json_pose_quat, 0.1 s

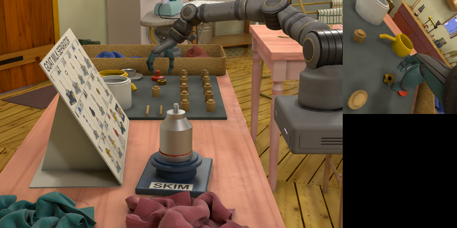R 519 -383 880, 1 0 -100, 99 13 1, 44, tips 12 11 105, 17 67 105, 3 68 105. Base. Camera 466 1541 1343, 1 -95 -31, -100 -1 0
{"arm": {"position": [0.519, -0.383, 0.880], "rotation": [0.003, 0.660, 0.751, 0.002], "gripper": 0.044, "thumb": [0.012, 0.011, 0.105], "index": [0.017, 0.067, 0.105], "middle": [0.003, 0.068, 0.105]}, "base": [0.000, 0.000, 0.000]}

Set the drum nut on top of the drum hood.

{"arm": {"position": [0.519, -0.382, 0.880], "thumb": [0.013, 0.011, 0.105], "index": [0.017, 0.067, 0.106]}}
